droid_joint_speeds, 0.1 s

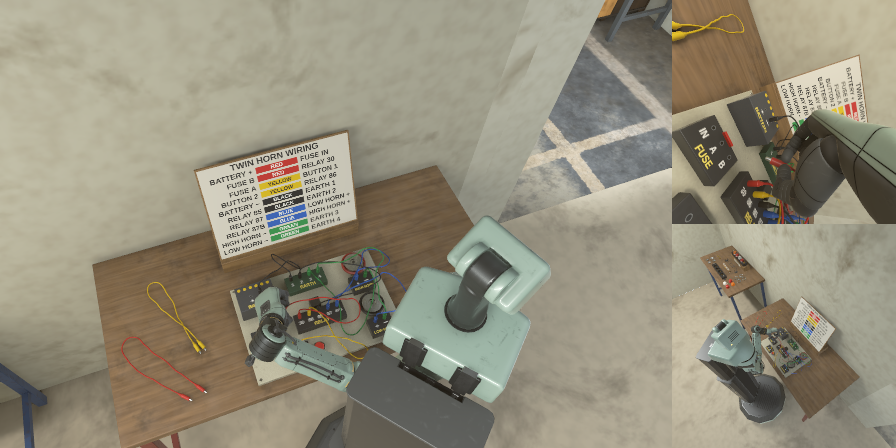R joints -109 6 114 -53 -103 16, 113 441 134, 52 -21 -83, 47 88 8, 0, tips 22 42 128, 25 64 131, 8 54 76, -13 52 68. Torso joints 690. Base. Camera -411 11 1574, 49 26 -83, 51 -86 3

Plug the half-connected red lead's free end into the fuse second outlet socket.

[-0.11, -0.02, -0.32, -0.03, 0.14, 0.10, 1.00, 0.000, 0.000, 0.000, 0.000, 0.000, 0.000, 0.000, 0.000, 0.000, 0.000, 0.000, 0.000, 0.000, 0.000, 0.000, 0.00]
